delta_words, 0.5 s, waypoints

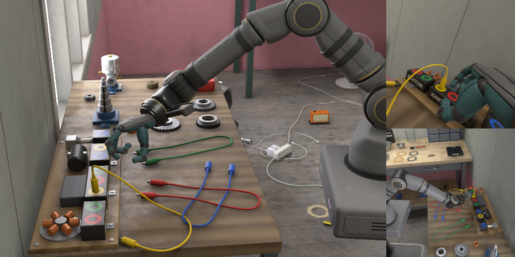R -141 561 1020, -13 80 -58, -87 -37 -32, 16, tips 14 20 91, 14 59 92, 5 36 62. Camera 645, 0 43 90, 100 0 0

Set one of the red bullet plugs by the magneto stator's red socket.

R right 30 up 2 tipaway 25 ccw 22 tipleft 14 open 1t500500500i499500500m500500499
